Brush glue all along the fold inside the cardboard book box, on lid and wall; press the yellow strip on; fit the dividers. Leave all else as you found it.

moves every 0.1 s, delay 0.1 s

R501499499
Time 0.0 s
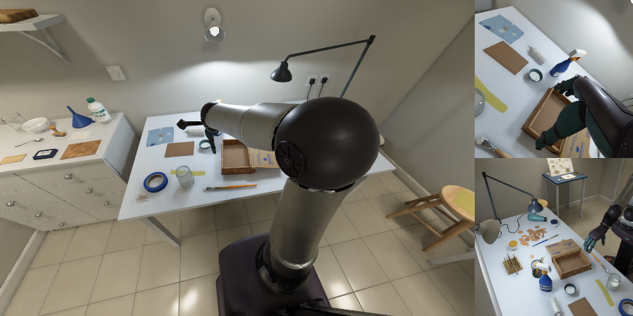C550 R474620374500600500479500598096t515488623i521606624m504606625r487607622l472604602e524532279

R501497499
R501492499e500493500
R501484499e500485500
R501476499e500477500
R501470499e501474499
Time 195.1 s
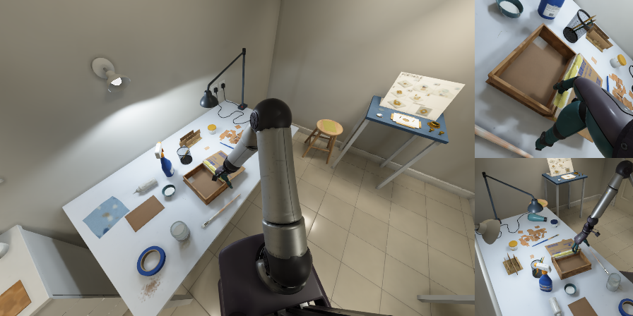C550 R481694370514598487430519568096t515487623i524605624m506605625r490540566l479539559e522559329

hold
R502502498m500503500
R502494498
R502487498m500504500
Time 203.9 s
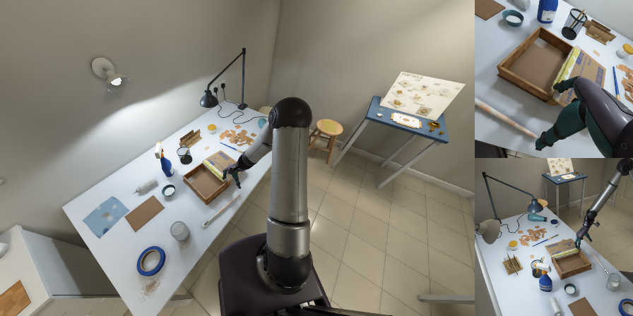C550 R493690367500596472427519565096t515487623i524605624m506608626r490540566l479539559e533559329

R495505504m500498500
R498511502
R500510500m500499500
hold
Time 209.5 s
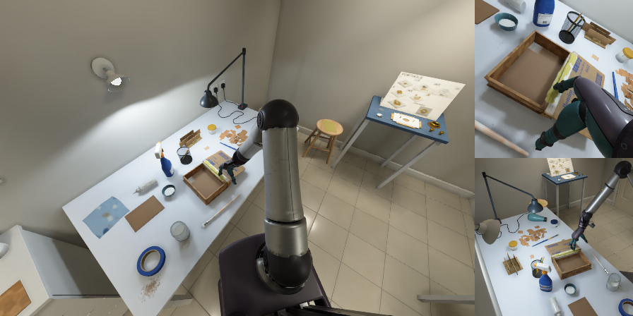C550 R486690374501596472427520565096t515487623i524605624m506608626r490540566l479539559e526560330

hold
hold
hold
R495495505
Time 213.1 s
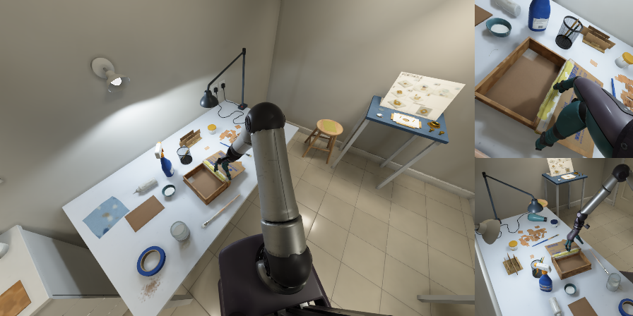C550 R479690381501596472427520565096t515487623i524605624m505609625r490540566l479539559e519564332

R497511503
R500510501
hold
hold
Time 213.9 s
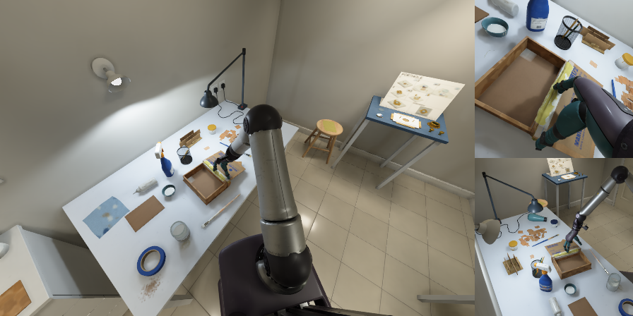C550 R477692383500596473427519566096t515487623i524605624m507605625r490540566l479539559e518566334

R501502497m499503501
R501496497e499498498
R500490498m499503501
R497491502m499503500
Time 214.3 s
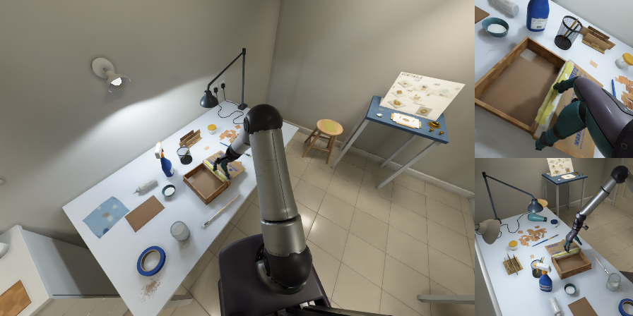C550 R477691383500596472427519565096t515487623i524605624m506607626r490540566l479539559e518565333

R493496506m500500499
R494505505m500499500
R497510503
R500509500m500499500
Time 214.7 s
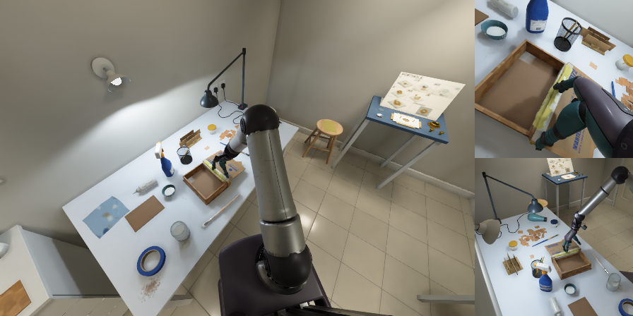C550 R475691384501596471427520565096t515487623i524605624m506607625r490540566l479539559e516566334

hold
hold
R501504498m500501500
hold
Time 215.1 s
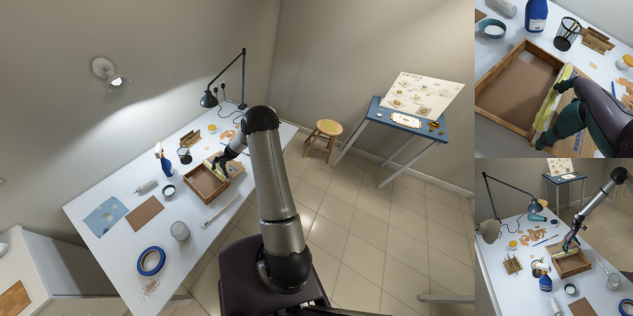C550 R475692385500596472427519566096t515487623i524605624m506605625r490540566l479539559e516567334

Rm500502501
hold
R501502497
R501496497m499503501
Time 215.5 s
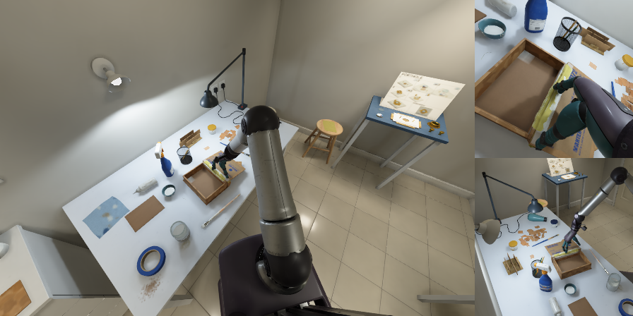C550 R475692385500596473427518566096t515487623i524605624m507605625r490540566l479539559e516567334

R500491498
R497491502m499503500
R495495506m500500499
R496504505m500499499
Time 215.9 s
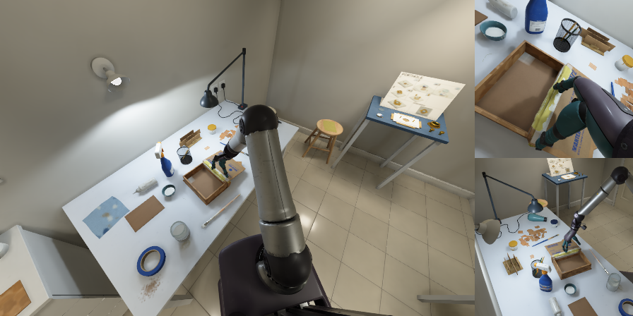C550 R475690385501596472427520565096t515487623i524605624m506608626r490540566l479539559e515566333

R498511502
R500510500
hold
Rm500501501
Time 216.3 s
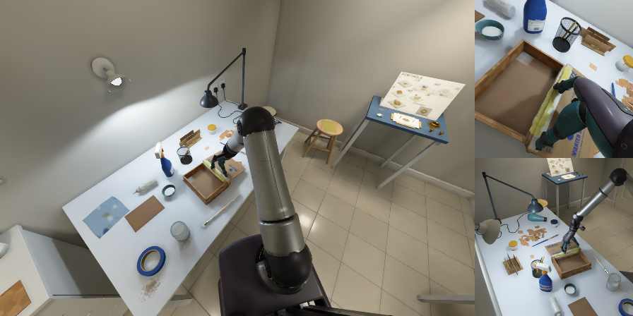C550 R473692387500596472427519565096t515487623i524605624m506605625r490540566l479539559e514568334

hold
Rm500502501
hold
Rm500503501
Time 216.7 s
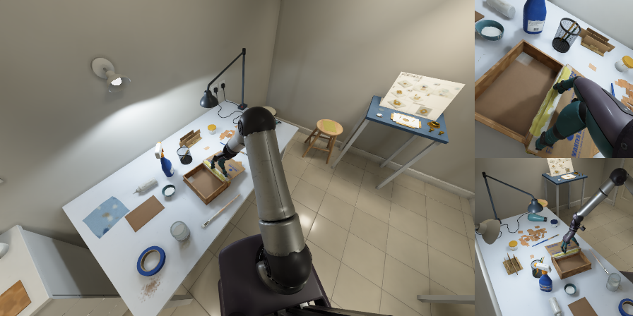C550 R473692387500596473427518566096t515487623i524605624m507605625r490540566l479539559e514568335

R501502498
R501496498
R501491498m500504500e498495496
R501490498
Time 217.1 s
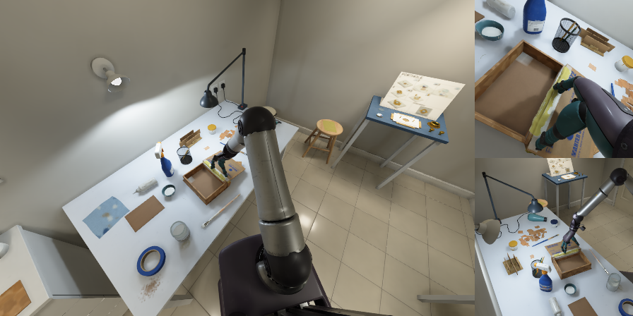C550 R474691387500596472427519565096t515487623i524605624m507607626r490540566l479539559e514567334

Rm500500499
hold
Rm500498500
hold
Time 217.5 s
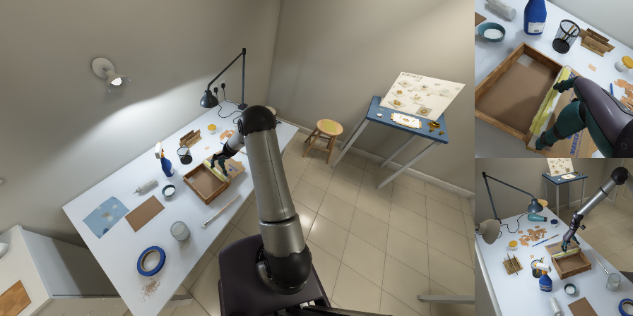C550 R474689386501596471427520565096t515487623i524605624m507607625r490540566l479539559e514566333

hold
R498500503
R495502506
R495508506
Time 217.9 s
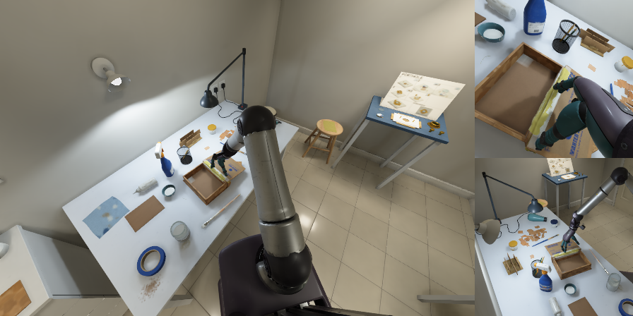C550 R473690387501596472427520565096t515487623i524605624m507606625r490540566l479539559e513567333

R498512503
R500510500
hold
hold
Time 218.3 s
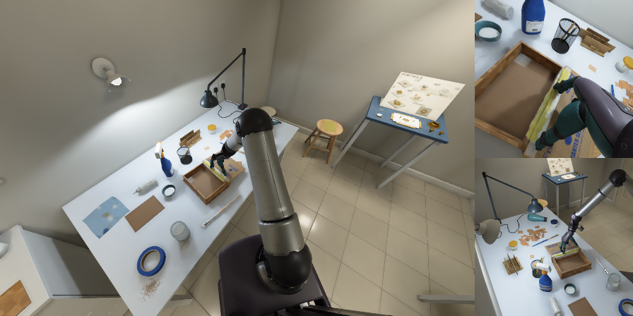C550 R472692389500596472427519565096t515487623i524605624m507605625r490540566l479539559e513569335

Rm499502500
Rm499503500
hold
hold
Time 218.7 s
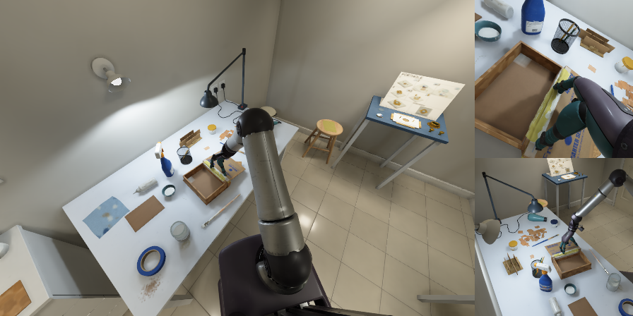C550 R472692389500596473427519565096t515487623i524605624m507605625r490540566l479539559e513569335

R501502498m498504500
R501496498
R500490498
R497491502m499504500
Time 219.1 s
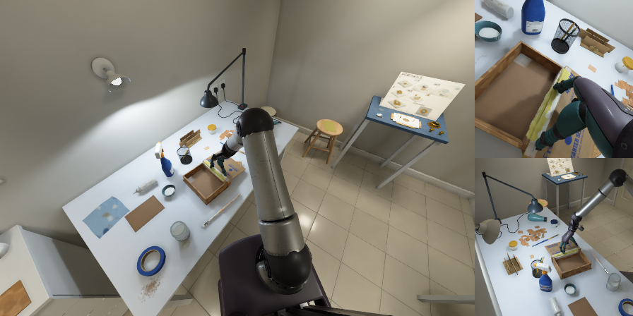C550 R472692389500596472427519565096t515487623i524605624m506607625r490540566l479539559e513569335

R495495505m501500500
R496505505m501498500
R498511502
hold
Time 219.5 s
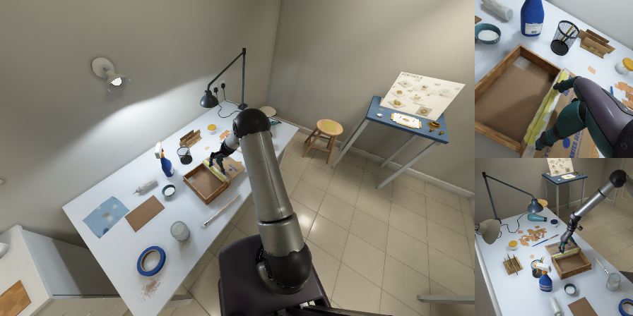C550 R470692390501596471427520565096t515487623i524605624m506607625r490540566l479539559e510570335

R501505499
hold
hold
hold
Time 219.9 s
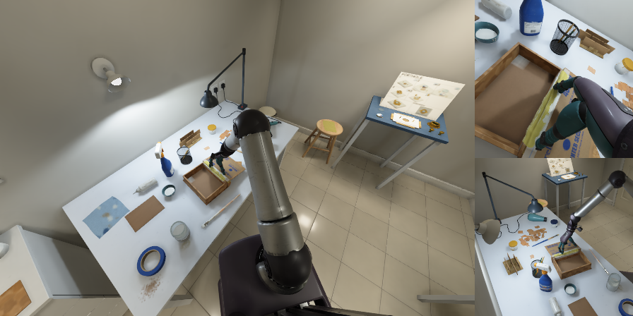C550 R470692391500596473427519565096t515487623i524605624m507606625r490540566l479539559e511571335

Rm499501501
hold
R501502497
R501496497m499502501
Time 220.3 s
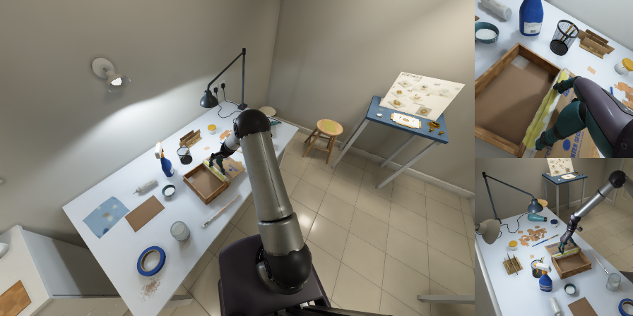C550 R470692391500596473427519565096t515487623i524605624m506605625r490540566l479539559e511571335

R501491498e499496496
R498491502
R495495505
R495504504m501499500
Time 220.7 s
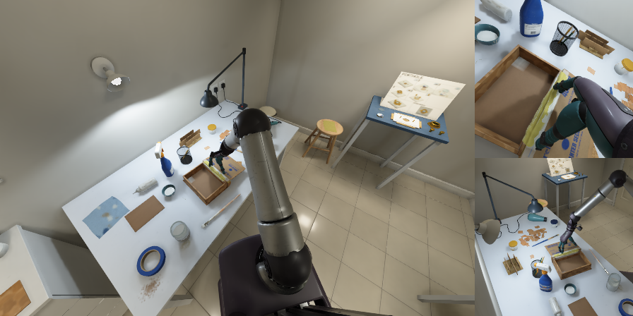C550 R470690391501596472427520565096t515487623i524605624m506607626r490540566l479539559e511569334

R497510502
R500510500
hold
Rm500501500
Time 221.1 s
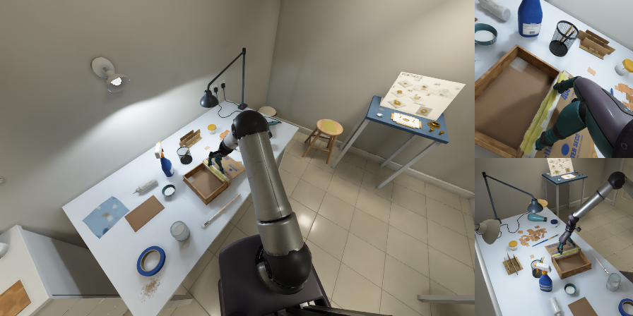C550 R468692392500596472427519565096t515487623i524605624m507605625r490540566l479539559e510571335

hold
Rm499502500
hold
Rm498503500
